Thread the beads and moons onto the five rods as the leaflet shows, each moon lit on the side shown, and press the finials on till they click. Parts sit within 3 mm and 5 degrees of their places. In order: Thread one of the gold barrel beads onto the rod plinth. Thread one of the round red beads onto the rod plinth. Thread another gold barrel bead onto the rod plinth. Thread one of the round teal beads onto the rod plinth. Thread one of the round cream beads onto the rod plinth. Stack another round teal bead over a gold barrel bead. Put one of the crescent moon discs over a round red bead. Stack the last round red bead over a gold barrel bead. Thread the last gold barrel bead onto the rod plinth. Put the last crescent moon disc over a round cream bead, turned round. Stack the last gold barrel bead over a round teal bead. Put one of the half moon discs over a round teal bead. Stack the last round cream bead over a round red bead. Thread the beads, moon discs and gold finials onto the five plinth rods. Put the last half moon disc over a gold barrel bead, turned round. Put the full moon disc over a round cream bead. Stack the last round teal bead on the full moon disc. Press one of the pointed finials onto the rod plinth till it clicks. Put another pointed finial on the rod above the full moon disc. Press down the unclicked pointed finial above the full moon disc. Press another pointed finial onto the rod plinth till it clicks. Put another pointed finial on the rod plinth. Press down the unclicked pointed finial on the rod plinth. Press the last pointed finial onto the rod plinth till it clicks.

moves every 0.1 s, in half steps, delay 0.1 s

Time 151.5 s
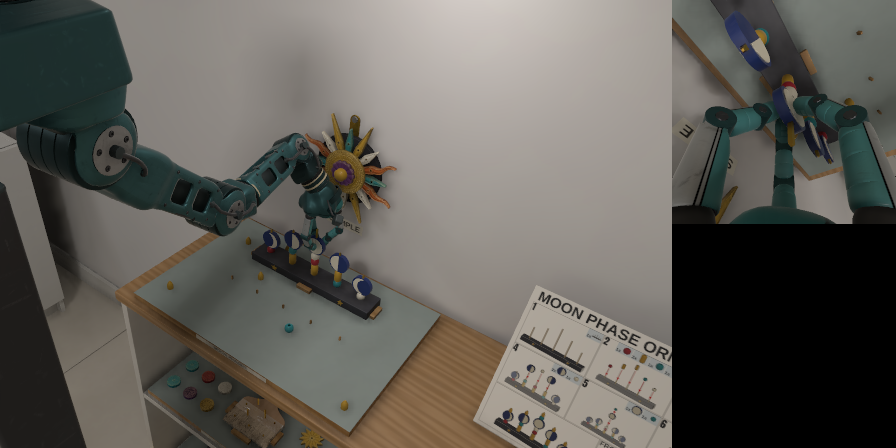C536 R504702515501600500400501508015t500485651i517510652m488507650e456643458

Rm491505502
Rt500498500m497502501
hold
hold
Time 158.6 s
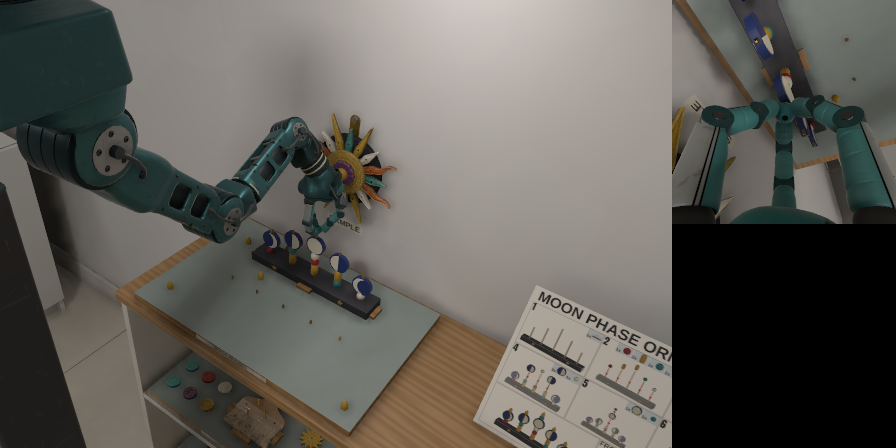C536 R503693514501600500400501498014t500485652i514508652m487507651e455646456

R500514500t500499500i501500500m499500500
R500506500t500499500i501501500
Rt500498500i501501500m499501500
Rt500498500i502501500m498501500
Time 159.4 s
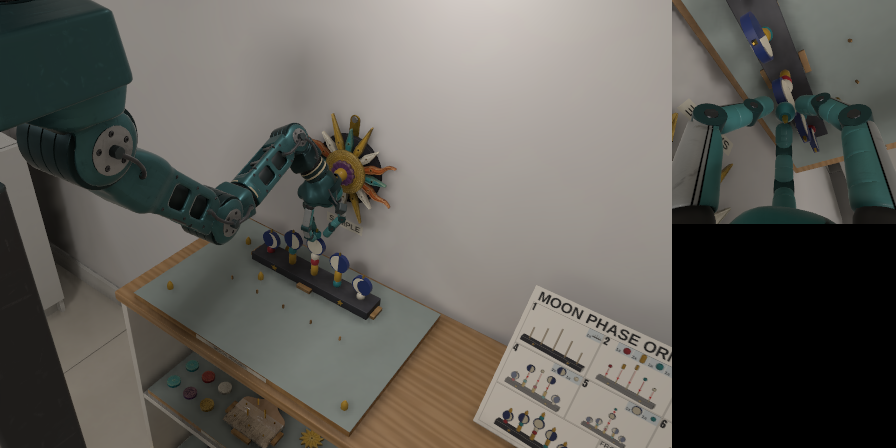C536 R503695514501600500400501498027t500478652i519511652m481511652e455646455

R500484500
R496468500t500501500i499499500m501500500
R486462497t500503499i496498498m504498498
R474466495t500501500i499499500m501500500
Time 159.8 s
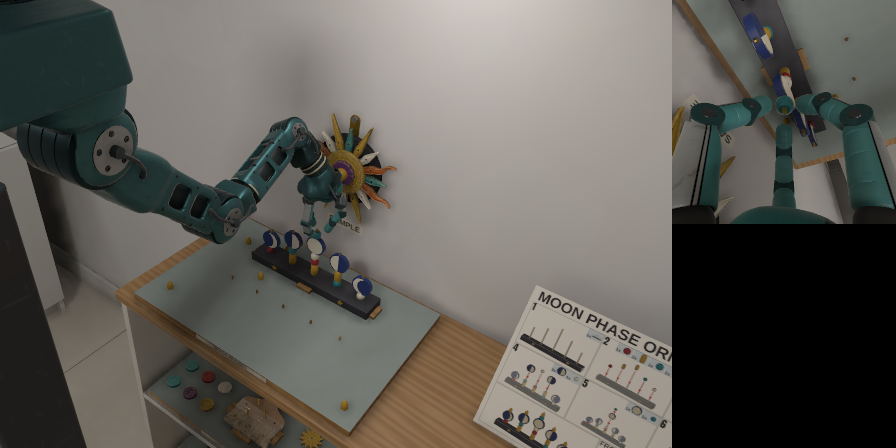C536 R502689514501600501400501498026t500478652i519511652m482511652e455646456

R460476492t500502500i496498499m503498499
R450486489t500506498i492495497m508496497
R437498487t500501500i499499500m501500500
R423506486t500498501i503502502m497502502
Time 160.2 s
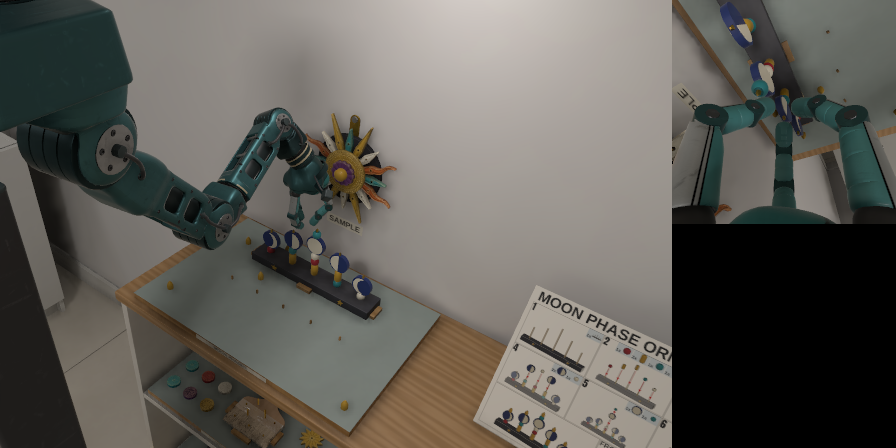C536 R492686512501600501400501498015t500483651i513507650m487508650e449650453

R409518485
R401528485
R399538483
R399542483
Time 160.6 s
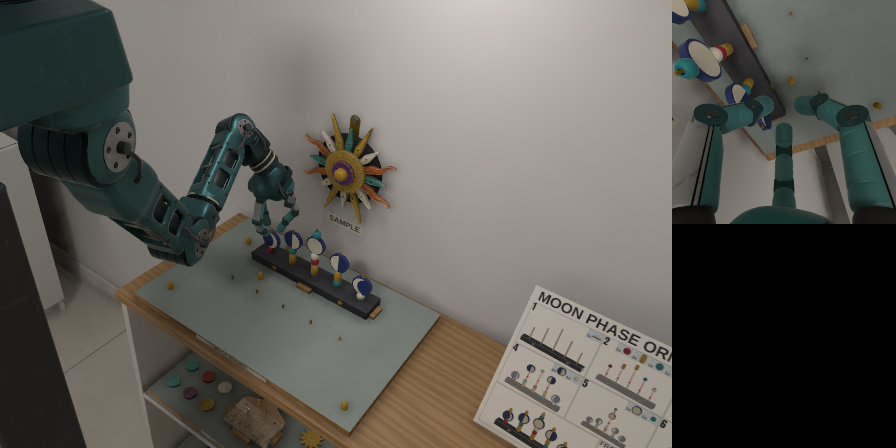C536 R471691508501600501400501498025t500479652i518510653m482510652e439656447

R401546485
R401548487
R401548487
R403546487
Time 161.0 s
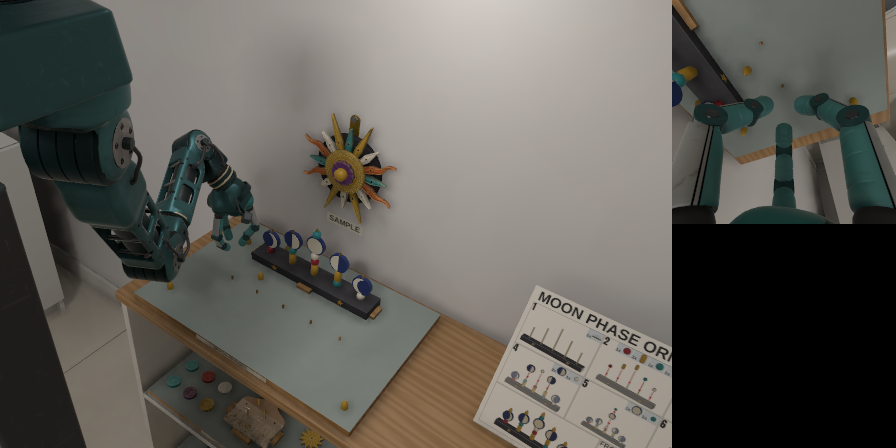C536 R450701505501600500400501498025t500479652i518510653m482510652e429661441

R403546485
R401548485
R403550485
R411552485
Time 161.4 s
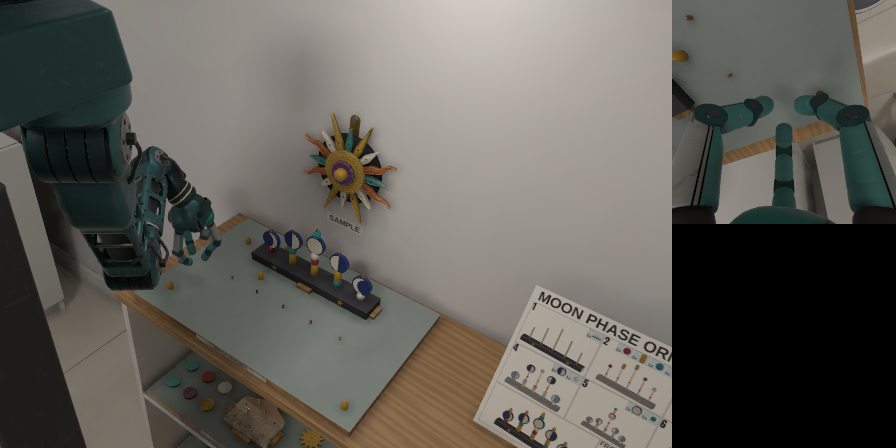C536 R429712502501600501400501498025t500479652i518510653m482510652e422662437

R433550488
R458542494
R480524497
hold
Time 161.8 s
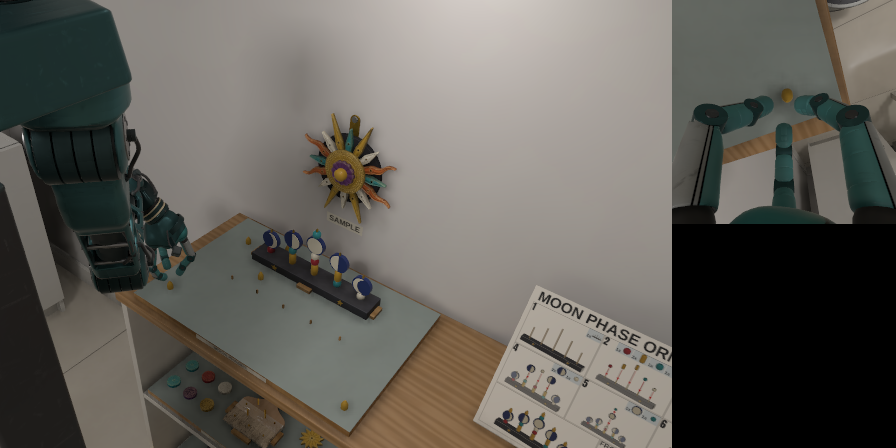C536 R418720500501600500400501498025t500479652i518510653m482510652e419662436

R500500500
hold
R500502500
R500512500
R500524500500500502500
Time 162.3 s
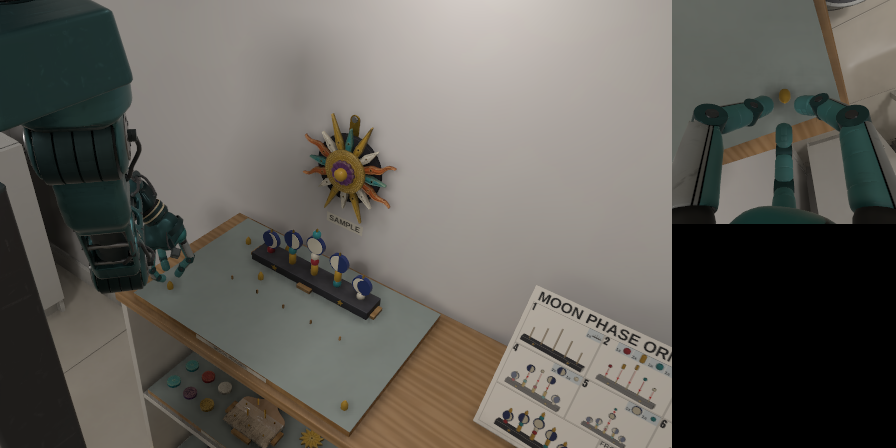C536 R418720500501600500400501498025t500479652i518510653m482510652e419662436

R500534500
R502538500t500502500i497498500m502499500
R500528500t500508500i495497500m504498500
R500516502t500505500m504497500
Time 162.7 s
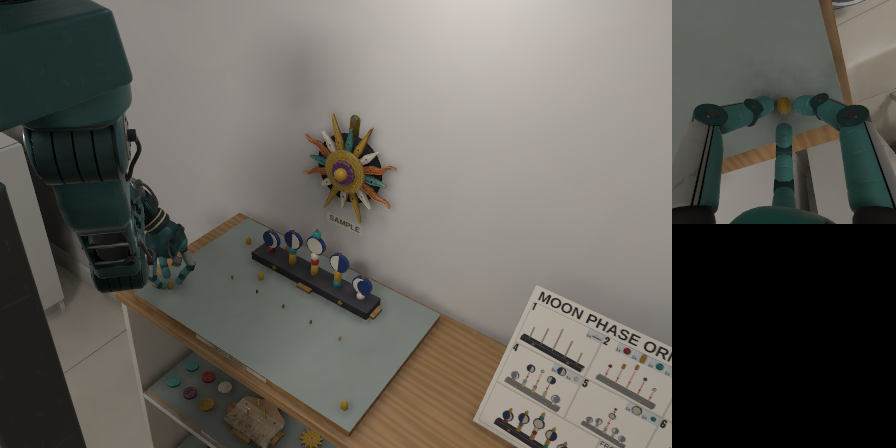C536 R418728500500600500400500498023t500480652i517510653m482510653e419662437

R500506502t500505500i495497500m505497500
Rt500504500i496497500m505497500
Rt500501500i498499499m501499499
Rt500505497i492495495m507496496
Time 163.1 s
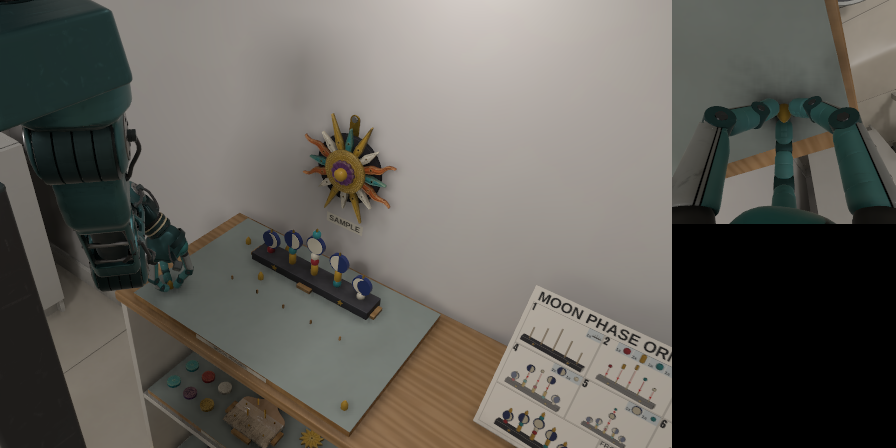C536 R418729500500600500400500498013t500486653i513507653m487508653e419662437

R500498500t500510494i485492490m514492491
R506484500t500513493i483490489m517490490
R516466505t500513493i483490489m517490489
R541456512
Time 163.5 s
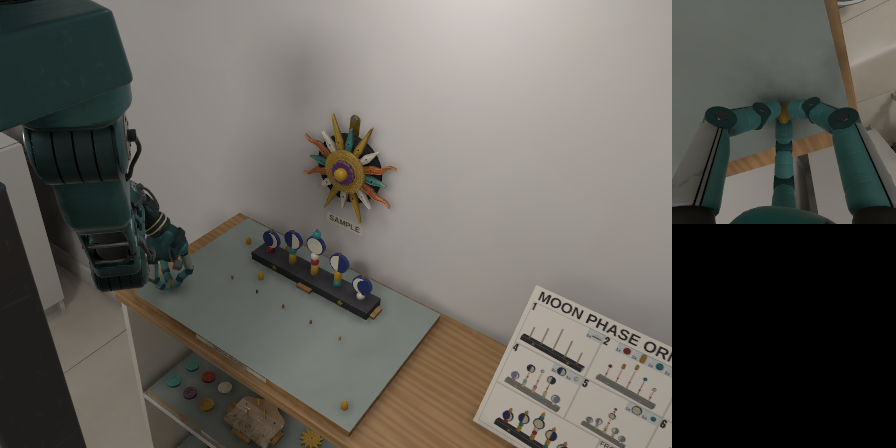C536 R419727500500600500400500498009t500487651i511506652m488507652e419662437

R567452522i483490489m517490489
R583456526
R587458529498500500500
R589462529
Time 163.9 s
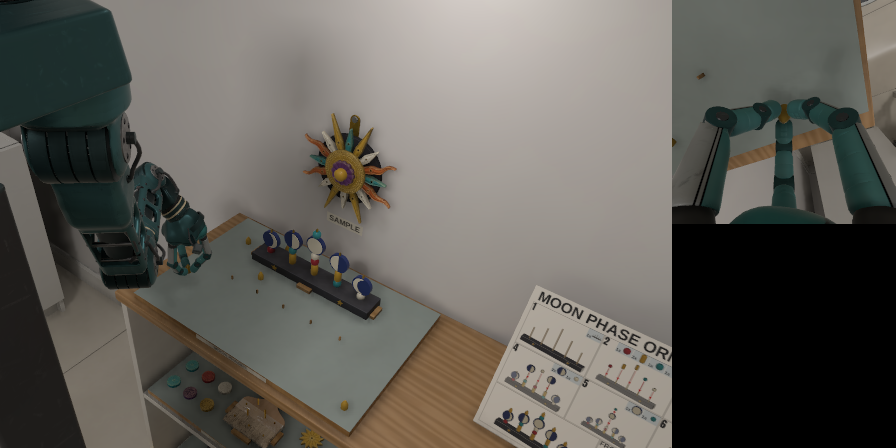C536 R431718504500600500400500498009t500488651i511506652m488507652e423661439

R589462529
R589462529
R587462529
R587462529
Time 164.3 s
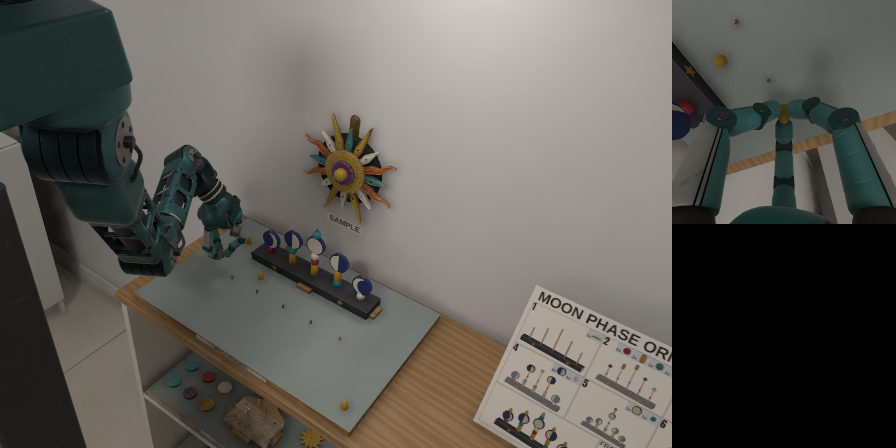C536 R452709511499600499400499498009t500488651i511506652m488507652e432657447

R589462529
R589462529
R587462529
R587462529
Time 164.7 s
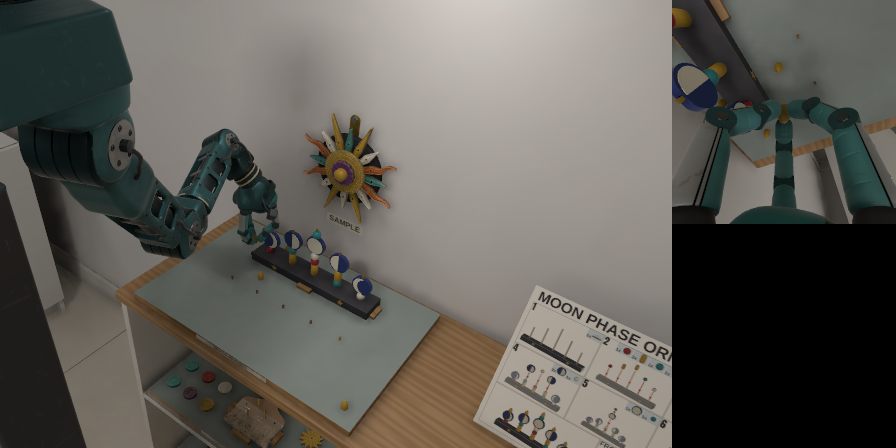C536 R471701518499600499400499498009t500488651i511506652m488507652e441651455

R585466527
R569476522
R547486515
R526492507
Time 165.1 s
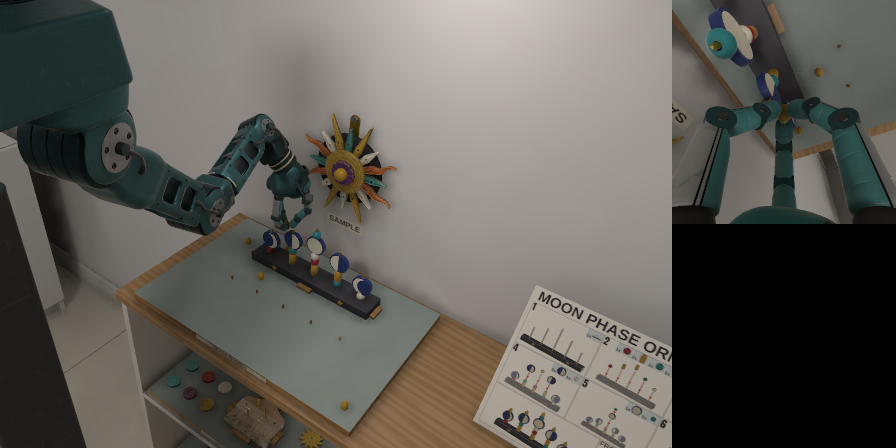C536 R487695523499600499400499498009t500488651i511506652m488507652e449643461

hold
hold
R498500500
hold
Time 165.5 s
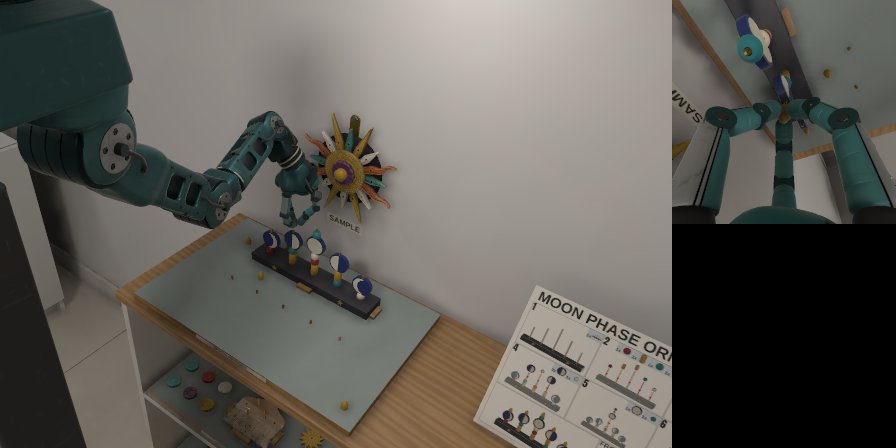C536 R489694523500600499400500498009t500488651i511506652m488507652e450643461

hold
R500502500
R500508498
R500512498
R500512498
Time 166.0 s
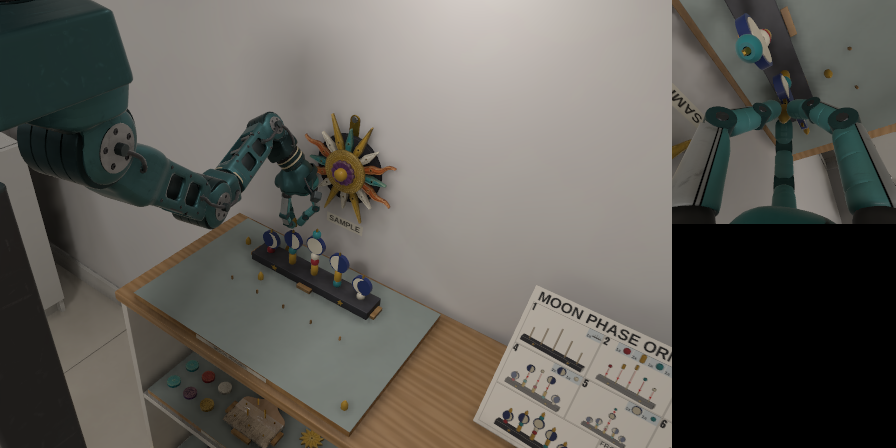C536 R489695523500600499400500498009t500488651i511506652m488507652e449643461

R500510500502500500500
R500510500
R500512500
R500512500
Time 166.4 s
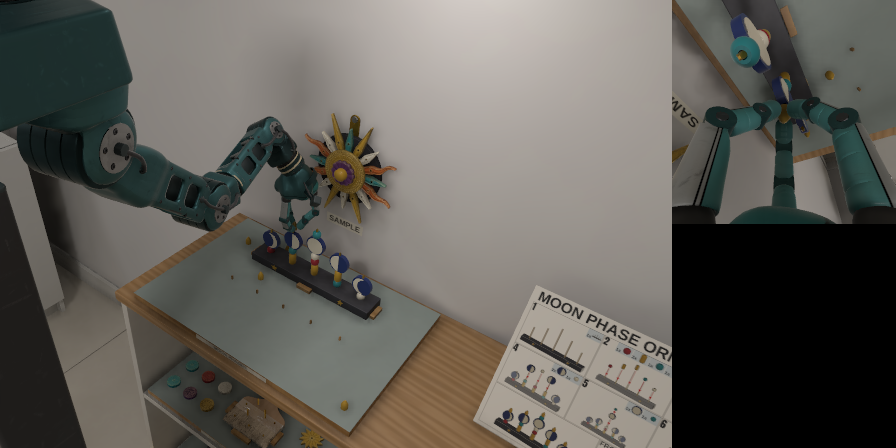C536 R489697523500600500400500498009t500488651i511506652m488507652e449644461

R500512500
R500510500
R500512500
R500516500
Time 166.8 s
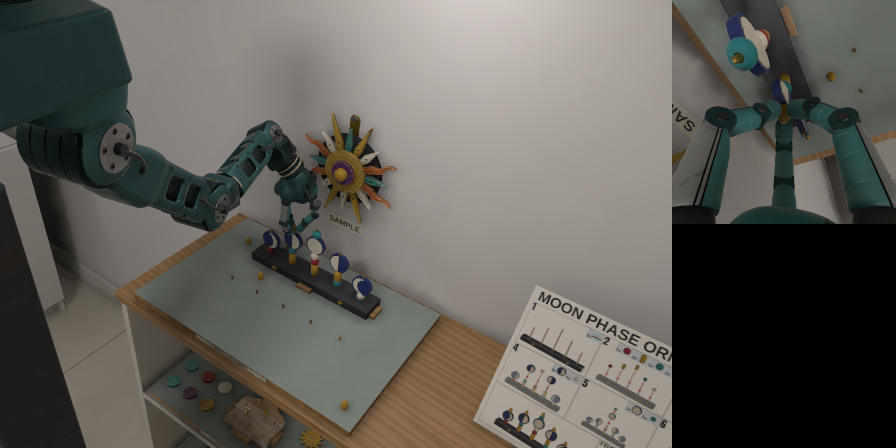C536 R489699523500600501400500498009t500488651i511506652m488507651e449643461

R500520500
R500524500
R502502504500500500500
R502500502
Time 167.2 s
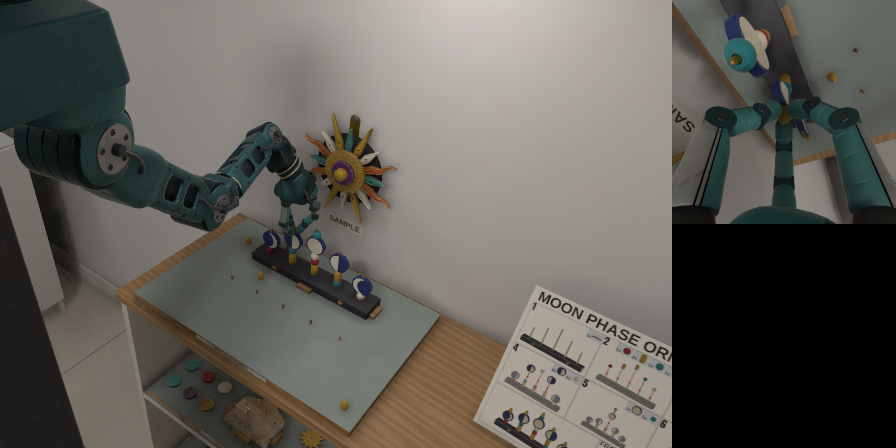C536 R489700523500600501400500498009t500488651i511506651m488507651e449644461

hold
hold
hold
hold
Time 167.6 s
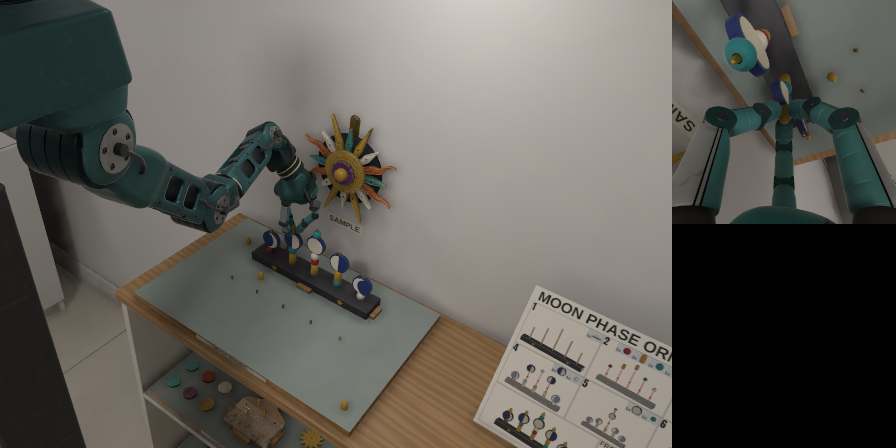C536 R489700523500600501400500498009t500488651i511506652m488507651e449644460

R502502500498500502500t500510495i485491491m515492492
Rt500504498i493496497m506496497
R502500500t500499500i501500500m499500500
R502498500
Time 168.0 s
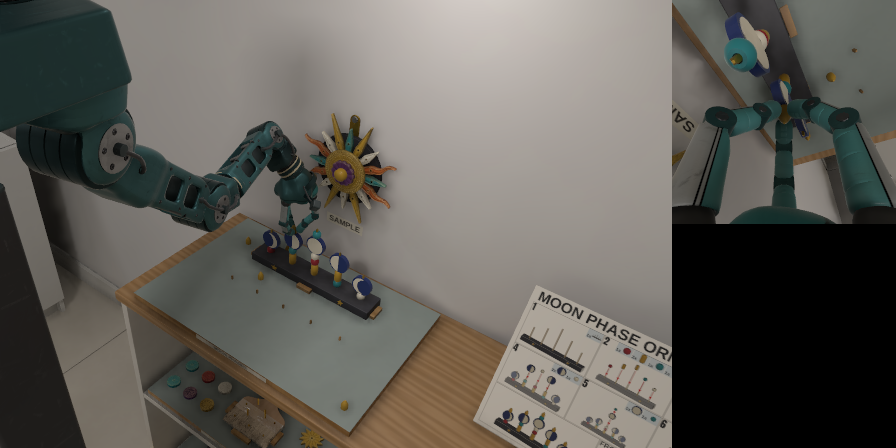C536 R489700523500600500400500498010t500488651i511507652m488507652e449644461

R502490500t500498500i501501500m499501500
R500480500t500498500i501501500m499501500
R498476498t500496500i504502500m497502500
R494480492t500495501i505503500
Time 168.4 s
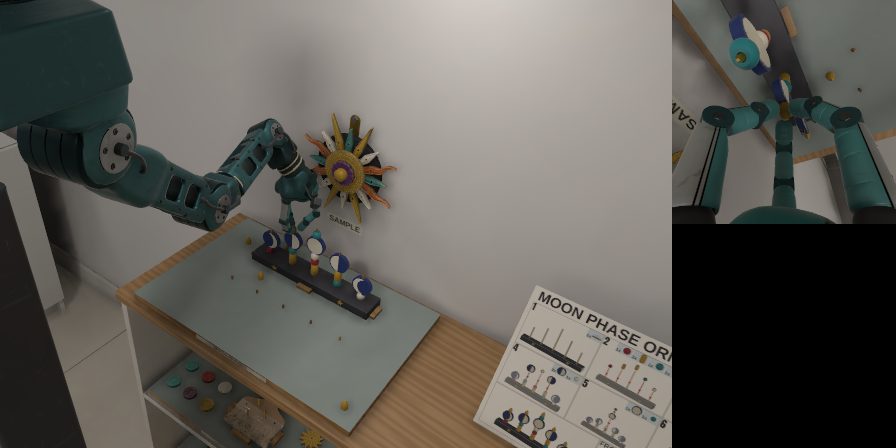C536 R489697523500600500400500498014t500485651i513508652m486508652e449644461

R487488481t500495501m497502500
R477498473
R470516470
R463532474t500499500
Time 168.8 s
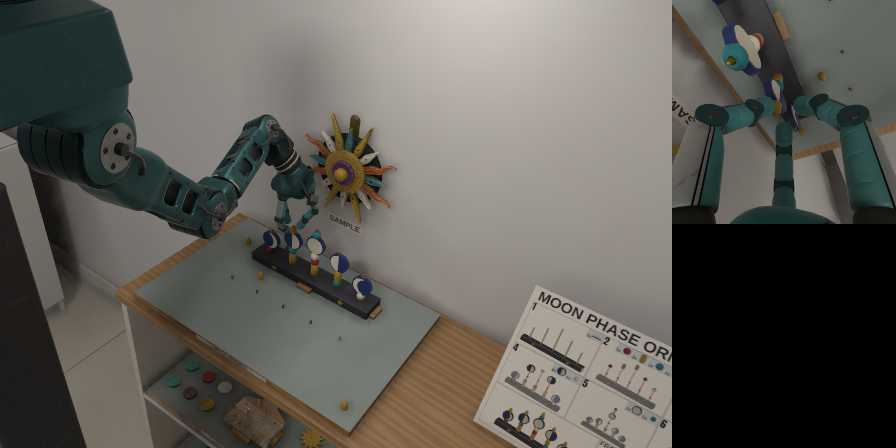C536 R486695519500600500400500498024t500480652i518510652m483510652e447649456

R461548480
R459560488
R452576491m499501500
R450584491
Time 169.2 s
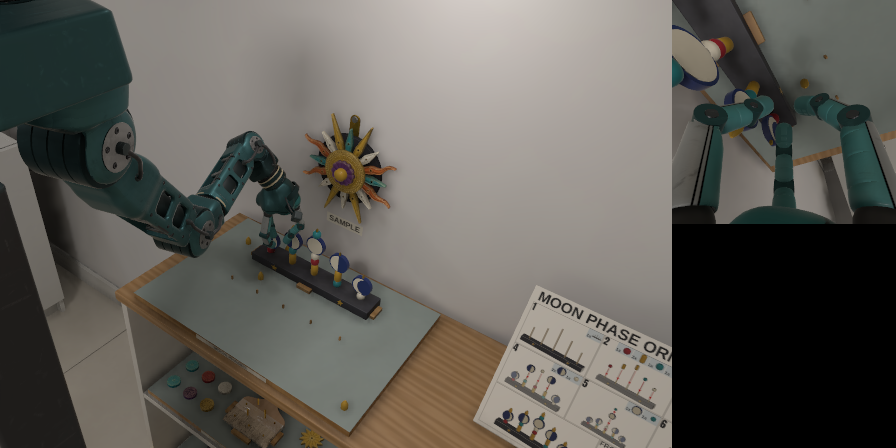C536 R477706515500600500400500498025t500479652i518510652m482510652e441654451

R462572494
R478554495
R492528498
R498510498
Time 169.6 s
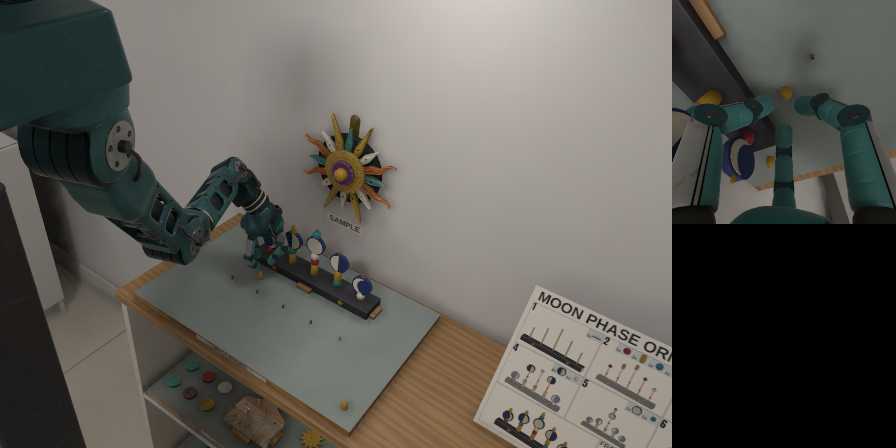C536 R470720514500600500400500498026t500479652i518510652m481511652e439655449

hold
hold
R500512500
R500524500
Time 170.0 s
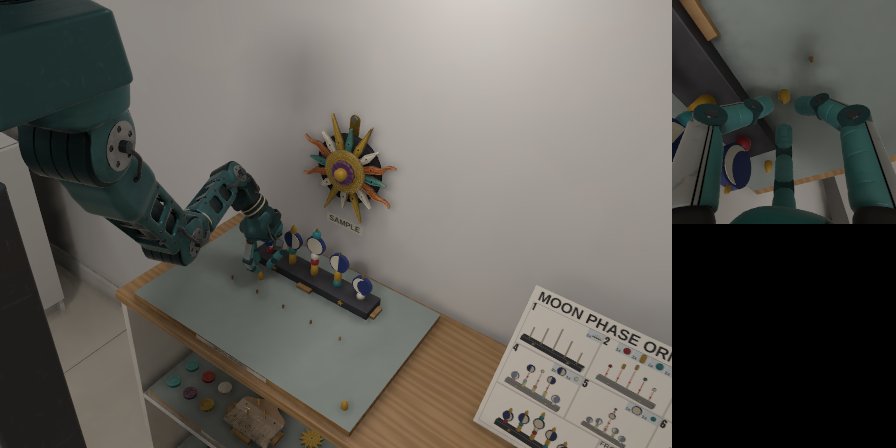C536 R470721514499600500400499498026t500479652i518510652m481511652e439655449

R500532502
R500534502500500498500t500502500i498499500m501499500
R500526500t500508500i493496500m506496500
R500516500t500509500i496498500m509495500
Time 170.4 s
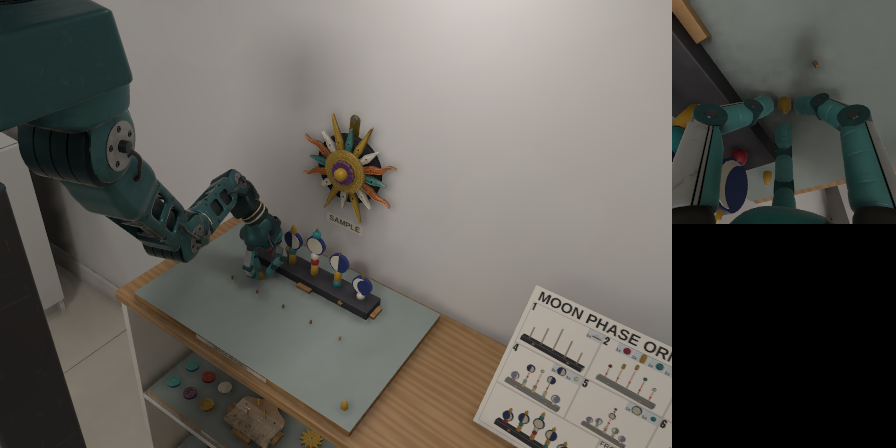C536 R470728514500600500400500498024t500480652i517510652m482510652e439654451

Rt500505500i496498500m503498500
Rt500503500i496498500m504498500
Rt500503499i496497498m503498498
Rt500508496i489494494m510494495
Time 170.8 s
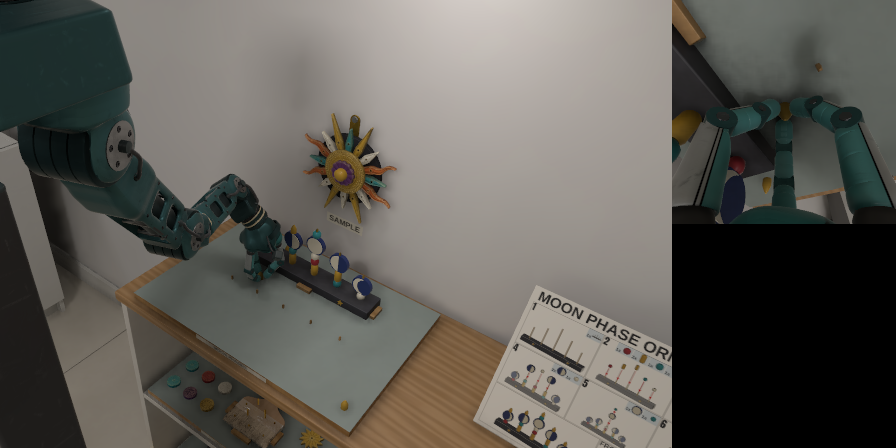C536 R470729514500600500400500498012t500487653i513507653m488507652e439654451

R500498500t500512493i485491490m514492491
R502480500t500509495i489493493m511494494
R508456500i488493493
R526432499m510494494
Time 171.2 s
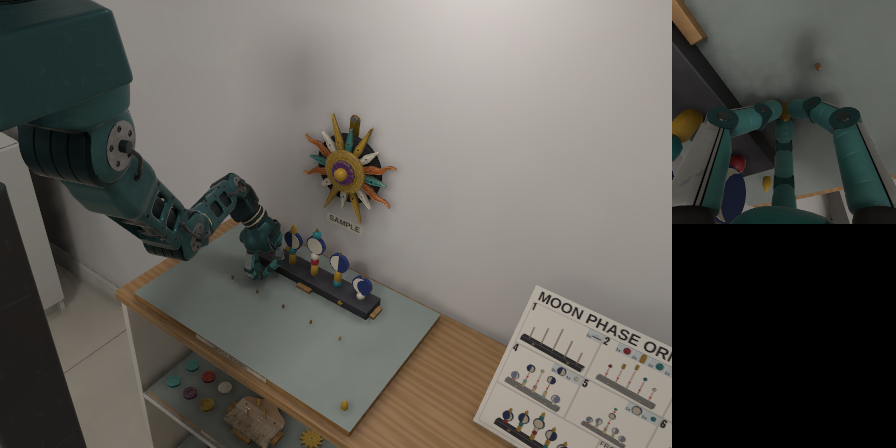C536 R471726514500600500400500498008t500488652i512507652m489506651e439655450

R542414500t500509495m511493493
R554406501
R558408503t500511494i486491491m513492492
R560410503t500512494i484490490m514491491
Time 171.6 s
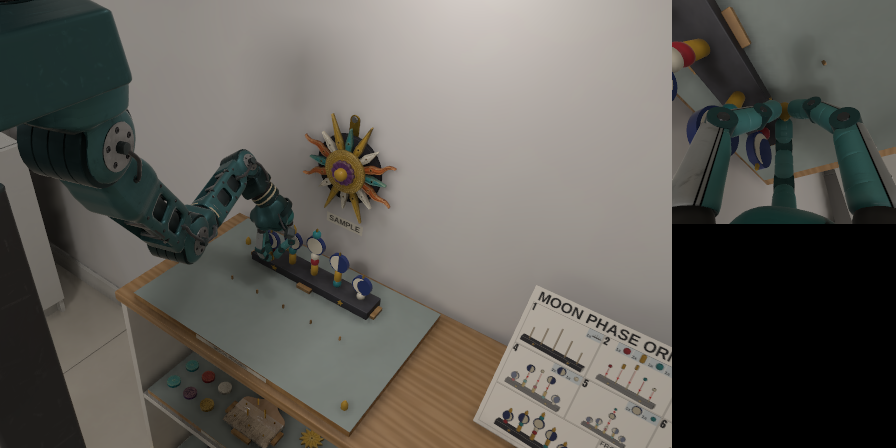C536 R478710514500600501400500498008t500488651i512507652m489506651e442654450

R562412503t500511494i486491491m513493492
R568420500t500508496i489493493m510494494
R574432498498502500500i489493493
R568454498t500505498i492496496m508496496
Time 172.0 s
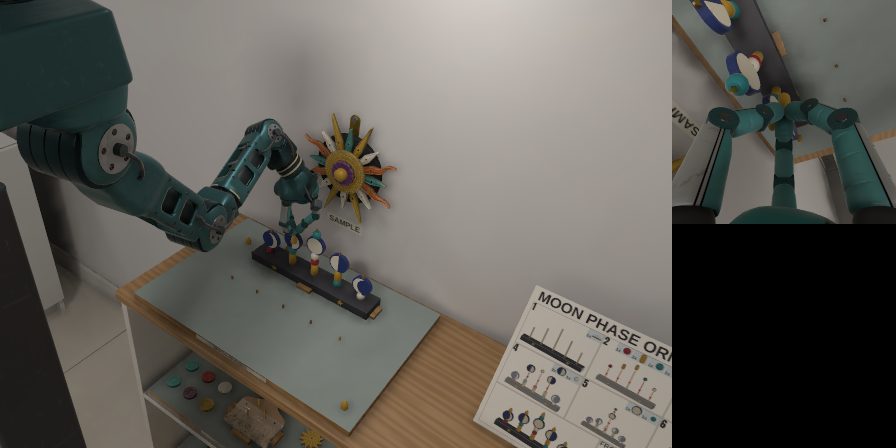C536 R494690514500600500400500498000t500492649i507504649m494504649e452647456

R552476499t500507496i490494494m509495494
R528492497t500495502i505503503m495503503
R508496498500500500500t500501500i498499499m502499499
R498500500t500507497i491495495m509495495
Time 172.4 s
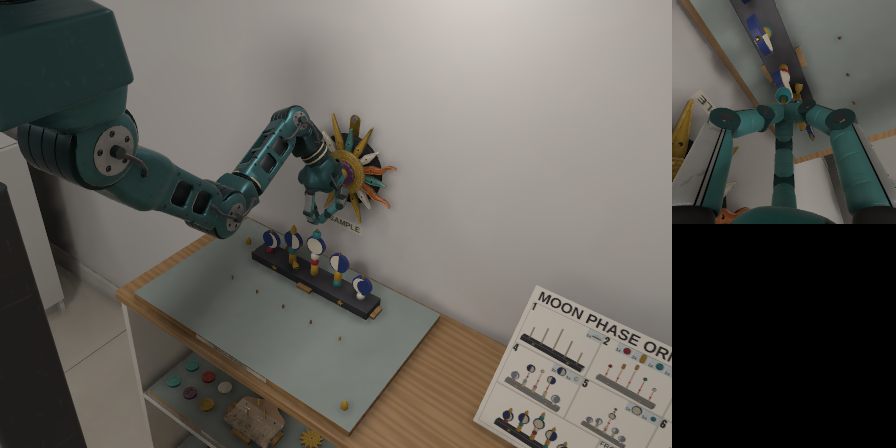C536 R503685514500600499400500499000t500492650i507504649m493504649e456644457

Rt500512494i485492491m514492491
Rt500497502i503502503m497502503
Rt500497502i503502502m497502502
R500502498502506498500t500496502i504502502m496502502
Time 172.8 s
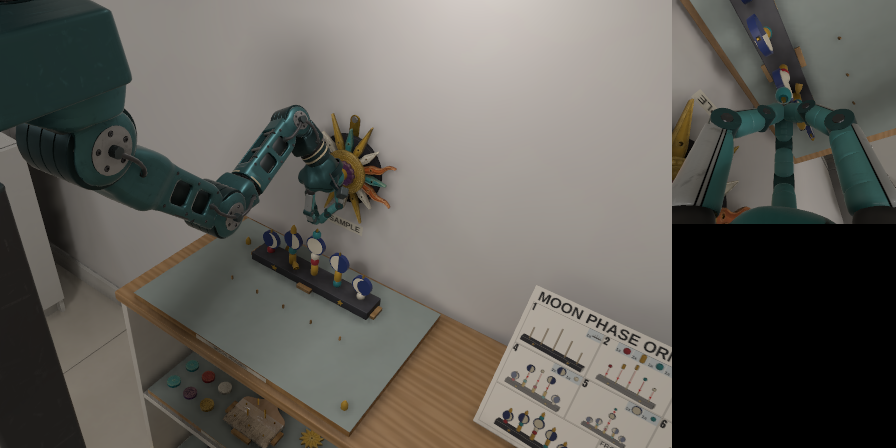C536 R503685514500600499400500499001t500491651i507504651m492504650e456644457

R496502498508516498500t500494501i506503501m494503501
R490504495514530497500t500491501i508505501m492505501
R486506491520544495500t500491500i508504501m492504501
R485510489526554497500
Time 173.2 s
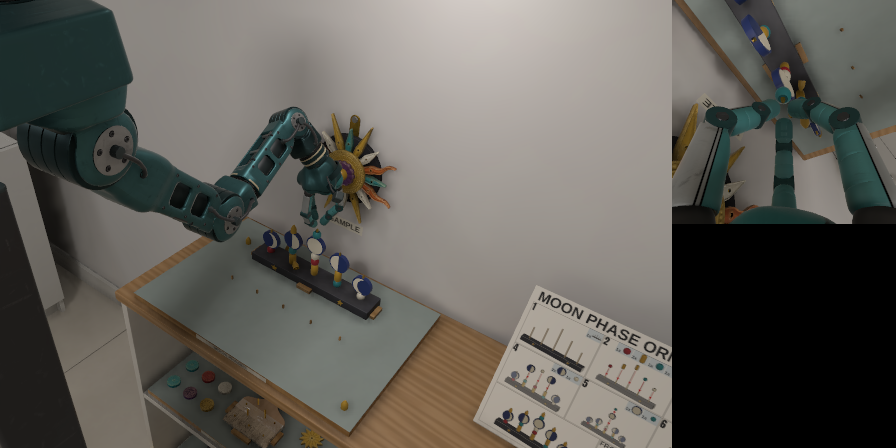C536 R502685514502600505401501511013t500485652i513507652m487507652e455646456

R485512489530558500500
R485512489530558502500
R485514489532558506500
R485514489534558510500
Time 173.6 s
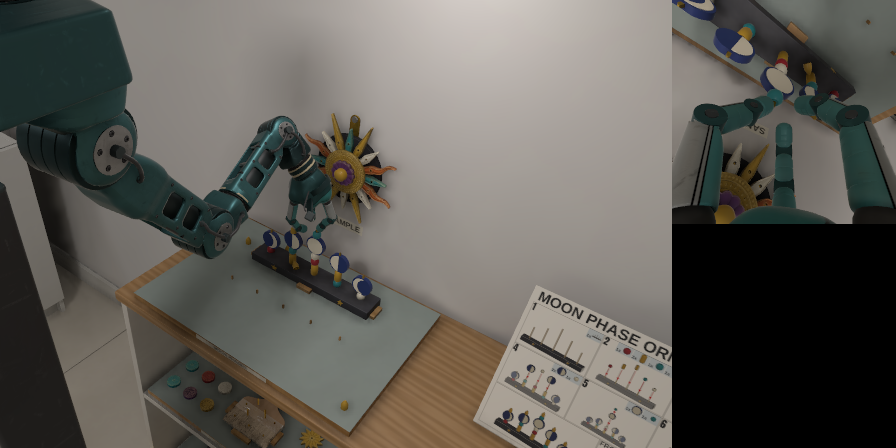C536 R499688512510596526416493554025t500479652i518510653m482510653e451653449

R487514489533556514500
R486514491535554516500
R484514491537552518500
R484516491537550522500
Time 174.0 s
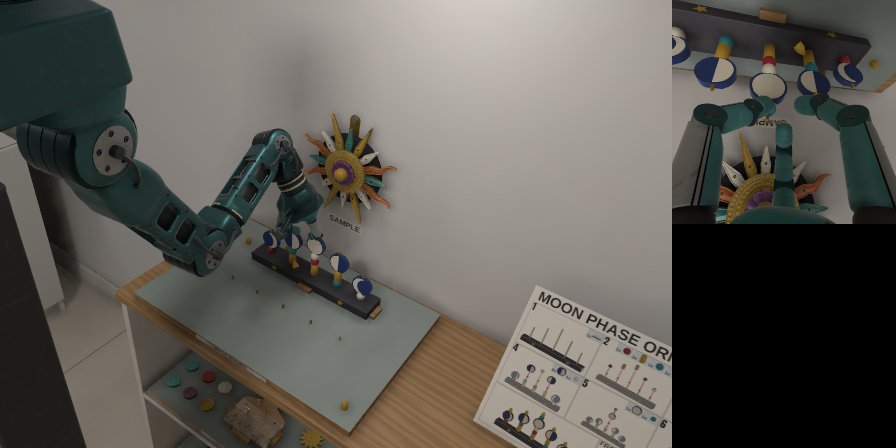C536 R496691510515588546446469578025t500479652i518510653m482510653e448658441

R488518491537548526500
R488520491538546530500
R488522493540544530500
R490524495540542534500
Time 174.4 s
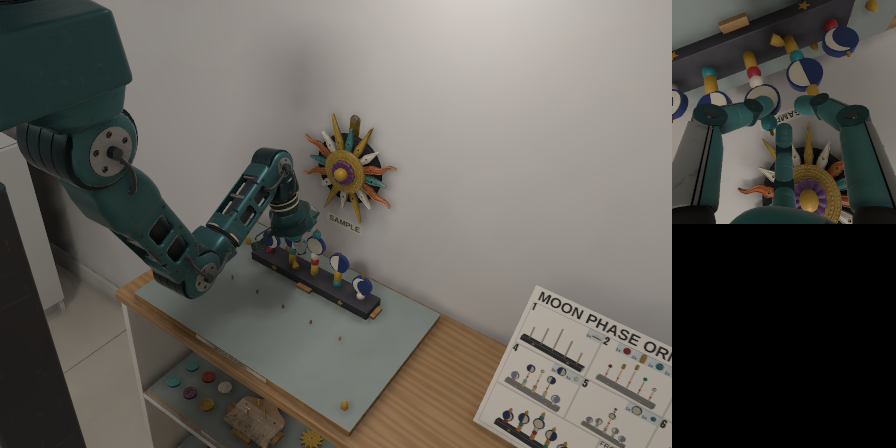C536 R493695509518576563484439578025t500479652i518510653m482510653e446662432

R492526496540540536500
R492526496540536538500
R492528496540534540500
R494532498540530542500
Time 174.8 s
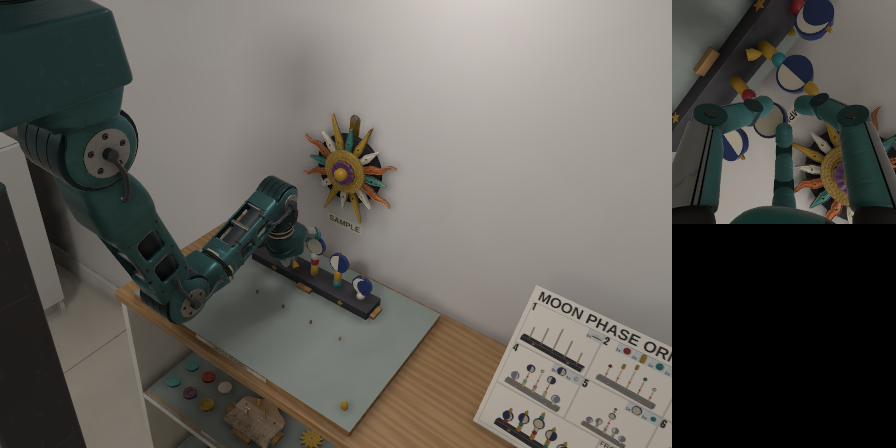C536 R491700509520560577523420556025t500479652i518510653m482510653e443666422

R496536500542528544500
R496538500542524548500
R496542500542520548500
R498548502540518548500
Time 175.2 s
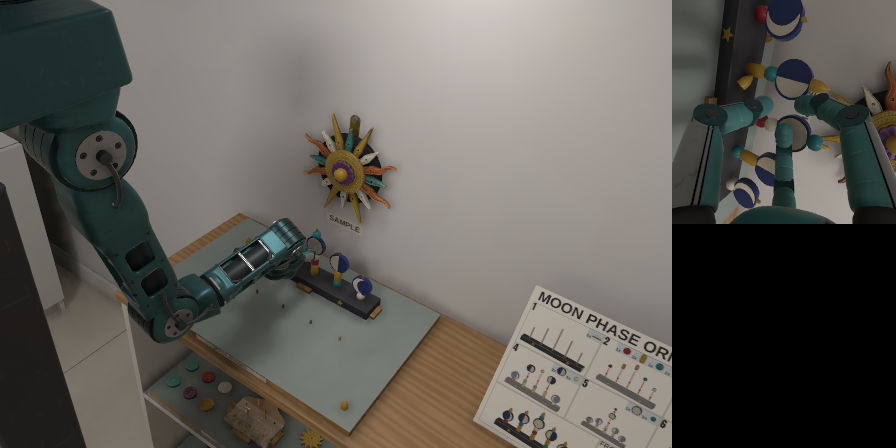C536 R490706509520544587555421527025t500479652i518510653m482510653e442667416

R500554502536514546500
R500552500528510536500
R500548500519506523500
R500530500509502513500
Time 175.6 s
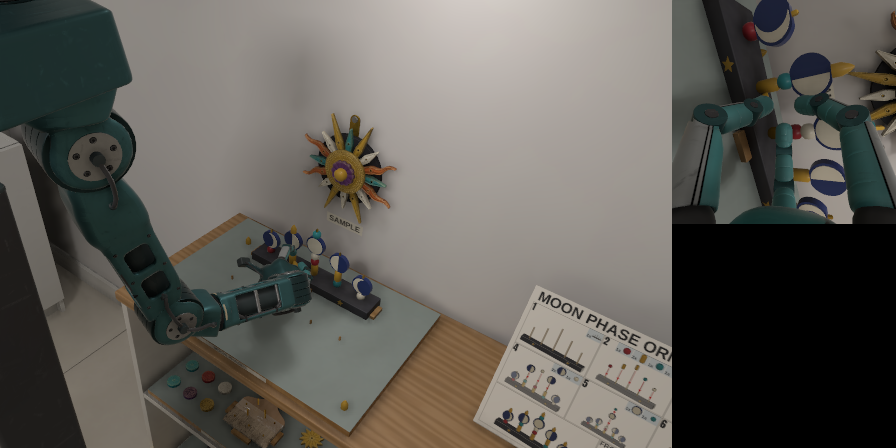C536 R490718509519526595581441500025t500479652i518510653m482510653e446666417

R500512500
hold
R498500500
hold
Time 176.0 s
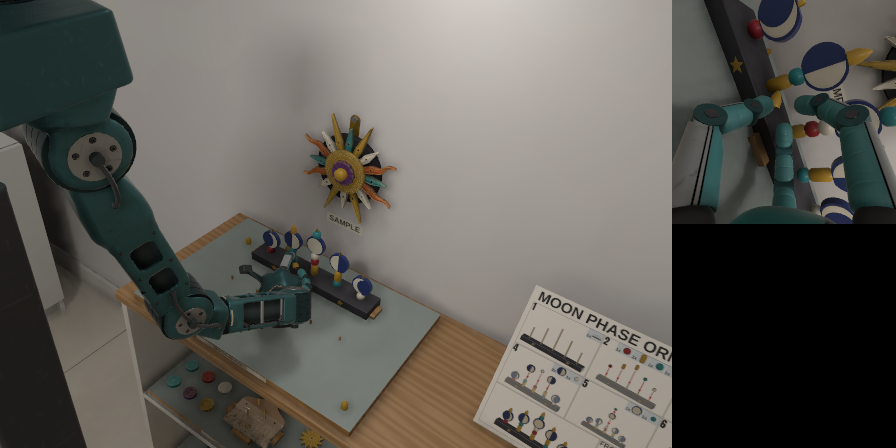C536 R490720509518524595583444498025t500479652i518510653m482510653e448666418

hold
R500502508498502500500
R501504514
R501504520498504500500
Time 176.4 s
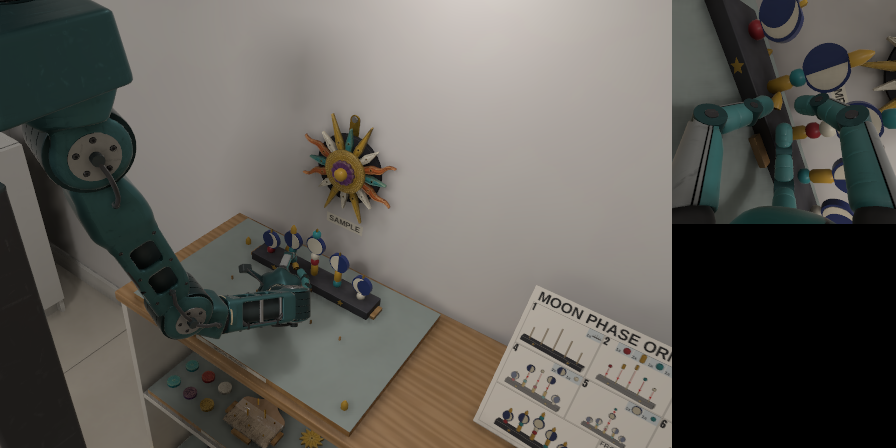C536 R490721511519525595583444498025t500479652i518510653m482510653e448666419

R503504524498506500500
R503504524498506500500
R503506518
R501504512500502500500
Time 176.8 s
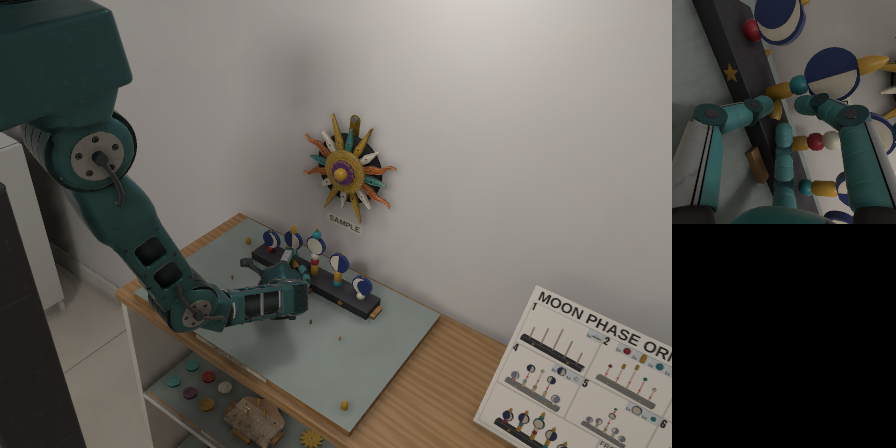C536 R490722515523526594583444495025t500479652i518510653m482510653e449665421

R502502506
R502502502
hold
hold
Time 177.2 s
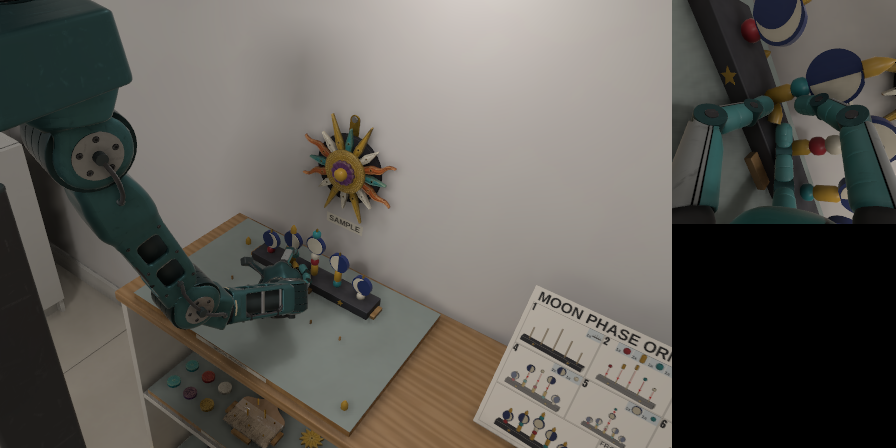C536 R491722516523526594583444495025t500479652i518510653m482510652e450664423

Rt500502501i497498500m502499500
R500500500t500504501i495497500m504498500
Rt500505500m504498500
Rt500503500i498499500m502499500
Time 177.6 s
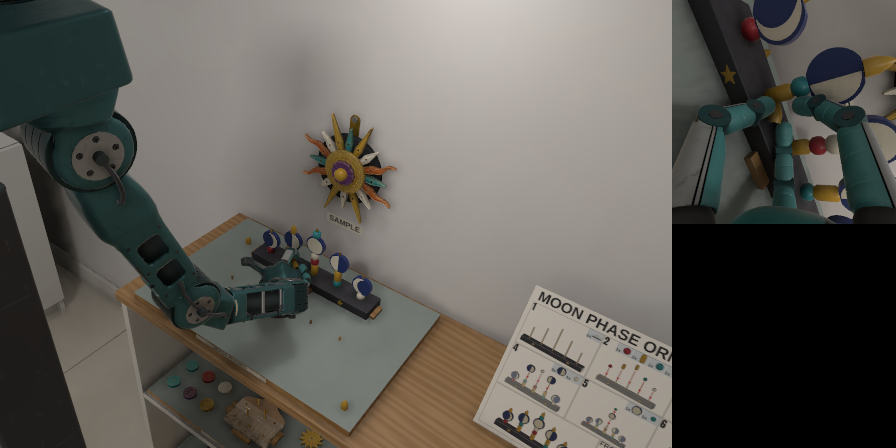C536 R491722516523526594583444495019t500482653i514508653m484509653e450664423

Rt500505497i494496496m506496496
Rt500509495i489493493m513493493
Rt500511494i487492492m515492491
Ri490494494
